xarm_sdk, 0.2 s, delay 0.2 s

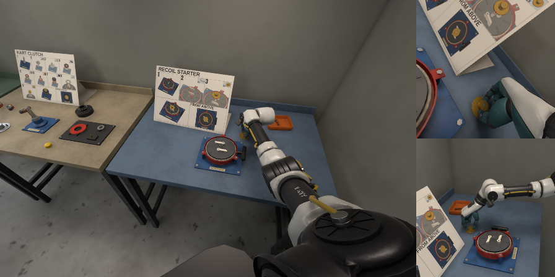R 566 -531 23, 0 0 -100, 97 -26 0, 9, tips 15 30 124, 16 64 125, 6 43 71, -10 40 63, -21 39 57. Base. Camera 63 -44 690, 61 -33 -72, -47 -88 0
arm.set_servo_cartesian([566.4, -530.7, 22.9, -179.9, 0.3, 75.1])
arm.set_gripper_position(77)
arm.move_thumb(15.3, 29.9, 124.1)
arm.move_index(15.7, 63.9, 125.4)
arm.move_middle(6.3, 43.4, 70.8)
arm.move_ring(-9.6, 40.0, 63.1)
arm.move_little(-20.6, 38.9, 56.7)
base.move(0.0, 0.0, 0.0)

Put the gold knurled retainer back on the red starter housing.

arm.set_servo_cartesian([566.5, -530.2, 24.6, -179.9, 0.3, 75.1])
arm.set_gripper_position(0)
arm.move_thumb(16.2, 44.4, 120.3)
arm.move_index(17.4, 50.6, 121.5)
arm.move_middle(6.4, 43.5, 65.8)
arm.move_ring(-9.5, 39.9, 58.0)
arm.move_little(-20.4, 39.0, 52.9)
base.move(-0.1, 0.0, 0.0)
